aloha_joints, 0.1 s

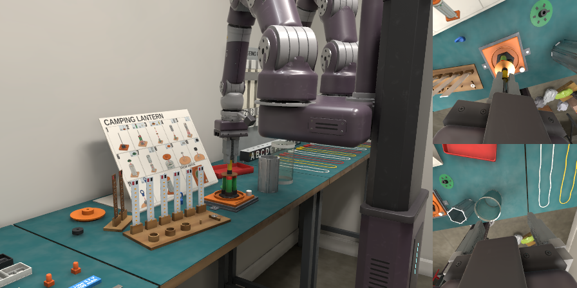R joints 43 18 26 104 0 32 -43, 323 -433 254, 0 0 -100, 0 -100 0, 94. L joints -40 37 28 98 -1 16 11, 344 -45 140, 1 0 -100, -50 -87 -1, 13. Torso joints 808. Base. Camera -304 978 407, 56 -81 -18, -82 -57 2
[-0.691, 0.642, 0.496, 1.713, -0.019, 0.285, 0.184, 0.14, 0.747, 0.321, 0.458, 1.813, -0.001, 0.551, -0.746, 1.00, 0.808, 0.000, 0.000, 0.000]

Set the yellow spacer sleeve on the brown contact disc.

[-0.691, 0.642, 0.496, 1.714, -0.020, 0.285, 0.185, 0.00, 0.747, 0.320, 0.458, 1.814, -0.001, 0.551, -0.746, 1.00, 0.808, 0.000, 0.000, 0.000]
